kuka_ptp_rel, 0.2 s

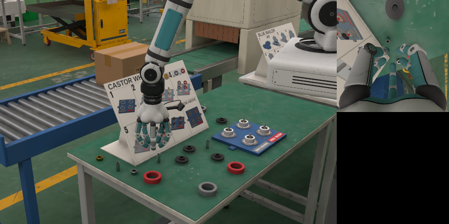R joints -19 56 103 -1 21 -62, 529 163 91, 0 -1 -100, 14 99 -1, 35, tips 0 -26 146, 24 -8 147, 15 20 147, -15 20 146, -24 -8 146. Torso joints 876. Base. Camera -46 1240 722, 40 -83 -39, -90 -44 1

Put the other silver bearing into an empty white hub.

PTP_REL {A1 -3.31, A2 3.34, A3 -6.78, A4 0.04, A5 3.44, A6 3.27}
GRIP(34.6)
